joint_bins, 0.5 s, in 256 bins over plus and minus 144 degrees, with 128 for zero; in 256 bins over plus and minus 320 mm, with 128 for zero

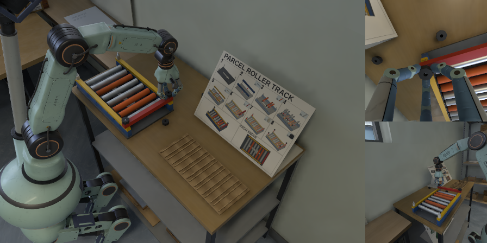R joints -6 9 94 -2 63 -140, 477 47 99, 2 0 -100, -84 54 -2, 23, tips 0 -21 146, 18 8 146, -15 9 146. Torso joints 89. Base. Camera 83 -930 1108, 28 60 -75, 90 -43 0

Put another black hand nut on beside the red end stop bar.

128 129 126 129 130 185 14 128 128 128 128 128 128 128 128 128 128 128 128 128
